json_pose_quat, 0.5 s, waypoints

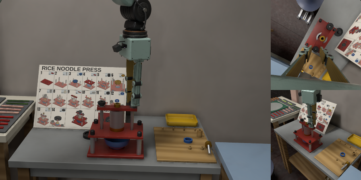R 709 176 984, 0 0 -100, 3 100 0, 38. Camera 194 -965 1406, 40 87 -30, 91 -41 3
{"arm": {"position": [0.709, 0.176, 0.984], "rotation": [0.001, 0.017, 1.000, 0.001], "gripper": 0.038}}

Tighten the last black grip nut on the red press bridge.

{"arm": {"rotation": [0.001, -0.373, 0.928, 0.001]}}
